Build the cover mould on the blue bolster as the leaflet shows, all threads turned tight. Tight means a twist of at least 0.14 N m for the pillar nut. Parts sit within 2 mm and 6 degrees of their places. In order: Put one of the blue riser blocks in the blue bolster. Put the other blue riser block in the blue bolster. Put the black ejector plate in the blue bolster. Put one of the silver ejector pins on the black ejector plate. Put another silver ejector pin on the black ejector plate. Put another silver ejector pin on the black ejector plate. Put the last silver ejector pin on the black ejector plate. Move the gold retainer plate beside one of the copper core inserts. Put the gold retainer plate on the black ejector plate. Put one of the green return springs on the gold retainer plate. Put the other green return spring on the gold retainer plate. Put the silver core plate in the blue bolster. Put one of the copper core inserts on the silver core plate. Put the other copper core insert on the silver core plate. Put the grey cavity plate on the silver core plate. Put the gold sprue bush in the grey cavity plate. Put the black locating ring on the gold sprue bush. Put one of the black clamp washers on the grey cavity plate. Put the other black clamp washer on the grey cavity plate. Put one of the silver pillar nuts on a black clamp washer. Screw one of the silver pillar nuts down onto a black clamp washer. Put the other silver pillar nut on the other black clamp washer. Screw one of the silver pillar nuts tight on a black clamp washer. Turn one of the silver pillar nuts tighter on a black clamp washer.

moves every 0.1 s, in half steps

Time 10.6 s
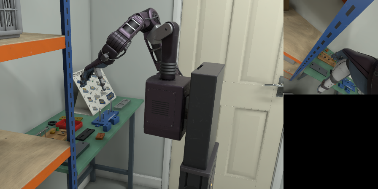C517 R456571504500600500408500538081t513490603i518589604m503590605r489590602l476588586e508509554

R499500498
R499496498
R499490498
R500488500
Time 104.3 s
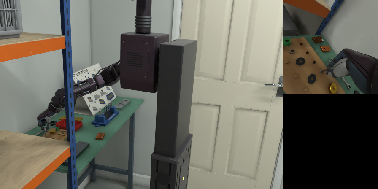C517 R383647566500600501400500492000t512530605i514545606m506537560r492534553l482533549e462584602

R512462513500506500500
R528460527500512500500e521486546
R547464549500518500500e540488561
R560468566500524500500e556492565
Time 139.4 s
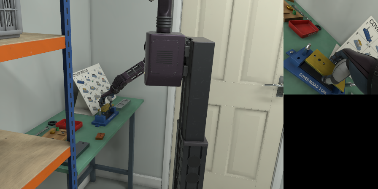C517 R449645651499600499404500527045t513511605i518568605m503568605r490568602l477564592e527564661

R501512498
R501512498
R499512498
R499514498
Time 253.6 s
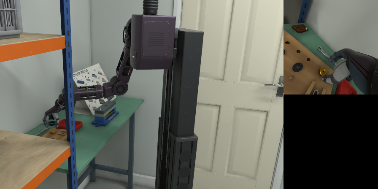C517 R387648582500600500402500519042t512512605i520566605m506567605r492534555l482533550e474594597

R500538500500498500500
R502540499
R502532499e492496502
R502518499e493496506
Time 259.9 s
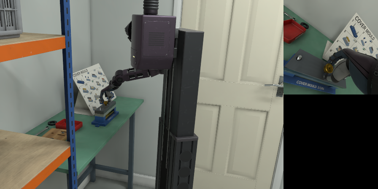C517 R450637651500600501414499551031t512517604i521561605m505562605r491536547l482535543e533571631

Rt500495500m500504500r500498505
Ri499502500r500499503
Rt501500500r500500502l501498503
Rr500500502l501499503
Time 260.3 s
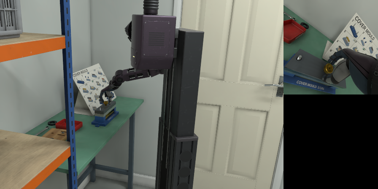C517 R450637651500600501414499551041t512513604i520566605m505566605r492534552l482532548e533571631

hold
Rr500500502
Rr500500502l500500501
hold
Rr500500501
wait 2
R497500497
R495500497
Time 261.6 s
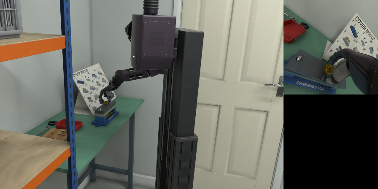C517 R449637651500600501414499551040t513513604i520566605m505566605r492533555l482532550e533571632

R499480498
R501480498
R499484496
R499490496
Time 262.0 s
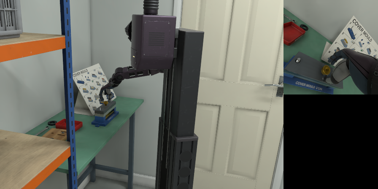C517 R449633651500600501414499551040t513513604i520566605m505566605r492533555l482532550e534570633

R499496498
hold
Rt500505500i500495500m500496500
hold
Rt500505500i500495500m500496501
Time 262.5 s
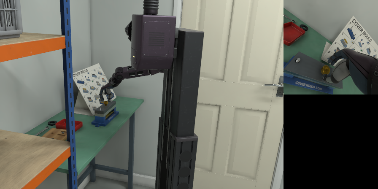C517 R449632651500600501414499551036t513515604i520563606m505564605r492533555l482532550e534569633

Rt500504500i500494500m500496501
Rt500504500i500495500m500495500
Rt500504500i500494500m500494500
Rt500504500i500494500m500494500
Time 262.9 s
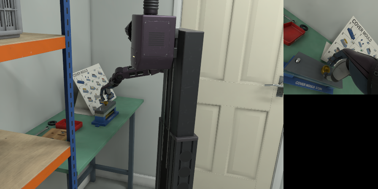C517 R449633651500600501414499551025t513520605i520556606m505558605r492533555l482532550e534569633

Rt500504500i500494500m500495500
Rt500504500i500494500m500494500
Rt500504500i500494500m500494500
Rt499505500i500494500m500494500
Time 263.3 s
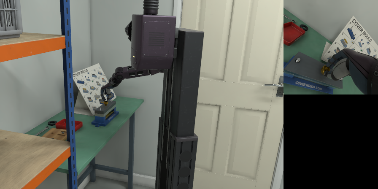C517 R449633651500600501414499551011t513525605i520548606m505550606r492533555l482532550e534569633

Rt499505500i500494500m500494500
Rt500505500m500494500
Rt500505500i500497499
Rt500505500
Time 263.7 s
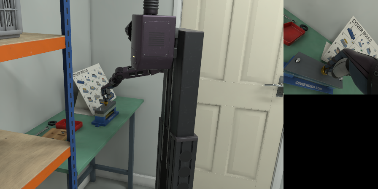C517 R449633651500600501414499551000t513531605i520542606m505543606r492533555l482532550e534569633

R498506499t500505500
R498512499t500504499i500498500m500498499
R499514496t501507497i499496499m500496498r500501498l500501498
R499518496r500500497l501500498
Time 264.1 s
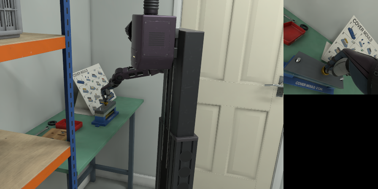C517 R449634651499600501414499551000t513534605i520541605m505541605r492534554l482533549e534570632

R499522498499500498500t501508497l501500498
R499522498r500500498l501500498
R502524499r500500498l500500498
R502528499r500500498l500500498
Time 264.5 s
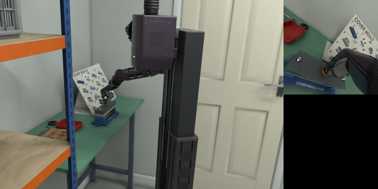C517 R449636651499600501414499551000t513534604i520540605m505539604r492534552l483533547e533571632

R501528498r500501498
R501528498
R501528498r500501499l500501499
Rr500501499
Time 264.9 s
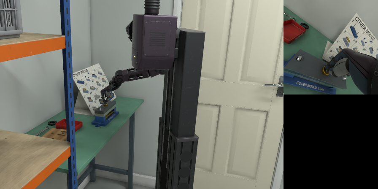C517 R449637651499600501414499551000t512535604i520541605m506541605r492535549l482533545e532572632

Rl500501499
Rl500501499
R501526498
R501516498
R501504498
R501490498
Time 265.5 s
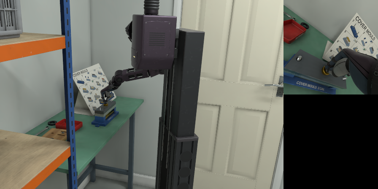C517 R449637651500600500414500551000t512535604i520541605m506541605r492535549l482535544e533572632

R501478498t501506498e507484510
R501462496r499500499
R501454496
R499448498
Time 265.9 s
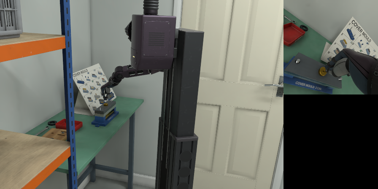C517 R450630651500600500414500551000t513535604i520541605m506541605r491535548l482535544e535568634

R498444499
R497454497
R497468497e504492505
R499482498t500504499i499499499m499499499e502500499
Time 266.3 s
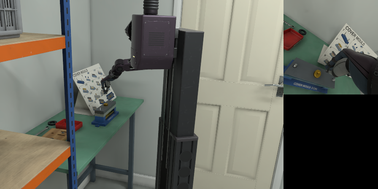C517 R449620651500600500414500551000t513535604i520541605m506541605r491535548l482535544e536564637

R499494498r500500501l500500501
Rr500500502l501499501
Rl501499502
R497502497
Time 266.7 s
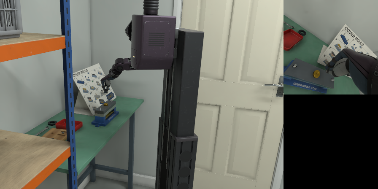C517 R449619651500600500414500551000t512534604i519540605m505541605r491535550l482534545e536564636

R497510497r500500501e500510500
R499526498e500526500
R499540498t501504499i501500500e500540500
R499548498e500546500
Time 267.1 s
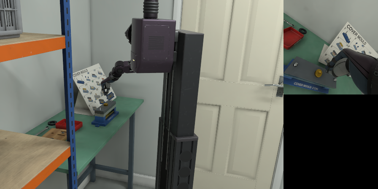C517 R449625651500600500414500551000t512534605i519540605m505541605r491535551l482534546e536569636

R499550496t501504498e498546501
R499542496e498542501
R497528497e501532502
Re501514504
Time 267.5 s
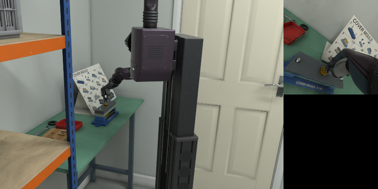C517 R449634651500600500414500551000t512534604i520540605m505541605r491535551l482534546e536578636

hold
R499500498
hold
hold
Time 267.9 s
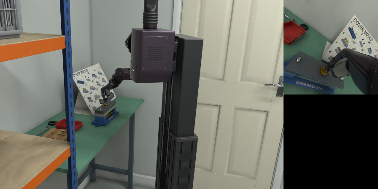C517 R449634651500600500414500551000t512534604i520540605m505541605r491535551l482534546e536578636

R481502491500492500500t500503499i500501500
R458506485500484500500t500493501i501511502m501510502r500500501l500500501
R433508475500482500500t500476502i503527503m501527503r500500502l500499502
R414510468500486500500t500467501i501540501m500535501r500501503l501498503
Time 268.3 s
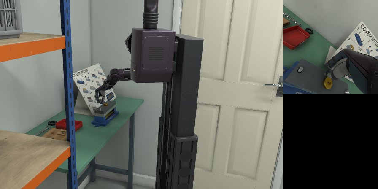C517 R439635647500600500409500542025t512519606i522555608m506559607r491535552l482533547e529580640

R403514465500492500500i500527499m500528498r500500502l501499502
R403516465i498520497r500500502
R403518465500502500500t500495499i499507497m500505499l500500501
R405522464500508500500r500499501
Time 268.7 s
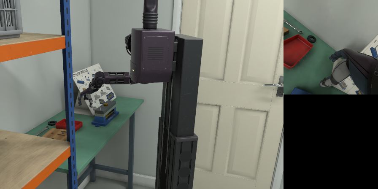C517 R417639641500600500409500541067t512500605i520579606m506580605r491535554l482532549e508589640

R405524464500516500500l500501501
R405526464501522502500r500499501
R405524464501526502500
R409524465501530502500
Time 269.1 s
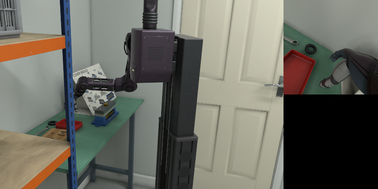C517 R397645633500600500418500557068t512500605i520580605m506580605r492534555l482533550e487599629

R416522468501534502500
R425518471500534500500
R432516473500534500500
R440516478501534502500
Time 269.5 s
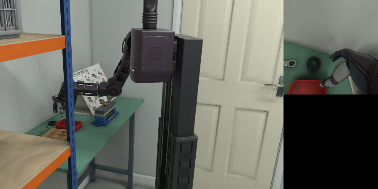C517 R380650628501600500435501576068t512500605i520580605m506580605r492534555l482533550e466601614

R451516481501532502500
R462516484501528502500
R474516489501522502500
R488516493500516500500
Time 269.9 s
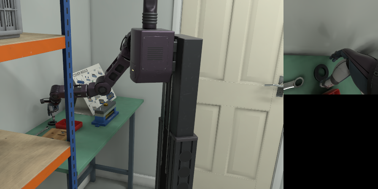C517 R373653625500600500450500586068t512500605i520580605m506580605r492534555l482533550e453597604

R497510497
R499502498
hold
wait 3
R504498499
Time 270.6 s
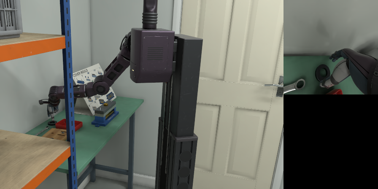C517 R372655625500600499452501588068t512500605i520580605m506580605r492534555l482533550e451596603

R506498500
hold
hold
hold
R503516495
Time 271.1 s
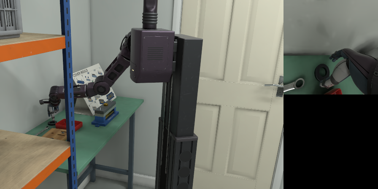C517 R373655625500600499452501588068t512500605i520580605m506580605r492534555l482533550e451597603

R505534495
R505536495
R501530498
R501516498
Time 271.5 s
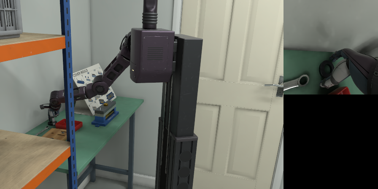C517 R373661624500600499452501588068t512500605i520580605m506580605r492534555l482533550e449596601

hold
hold
Rt500505500i500494500m500494500
Rt500511500i500488500m500488500
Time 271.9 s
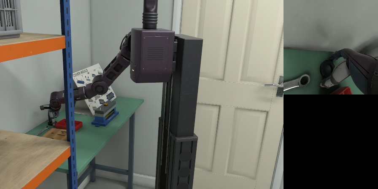C517 R373662624500600500452500588066t512501605i520578605m505580605r492534555l482533550e449595601

R502502499500500500500i500488500m500488500
Rt500509500i500495500m500493501
Rt500503500m500495500
Rt501500500i499498500m500499500
Rt501505500i499495500m500496500r500500499l500500499
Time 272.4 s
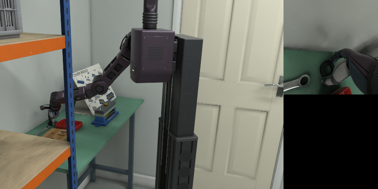C517 R373662624500600500452500588049t512507605i520568605m505569605r492534555l482533550e449595601

Rt501511499i499493499m500494499r500500497l500500498
Rt501513499
Rt501514498i500492499m500493499r500500498l501500498
Rm500493499r500500498l501501498
Rt501514498i499492499m500492499r500500498
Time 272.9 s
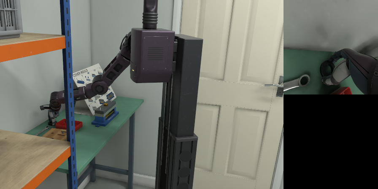C517 R373662624500600500452500588046t513509604i520567605m506568605r492534552l482534547e449595601

Rt500514499r500500498l500500498
R502500499
R504492499r500500498l500500498
R504482499
R502460499500498500500
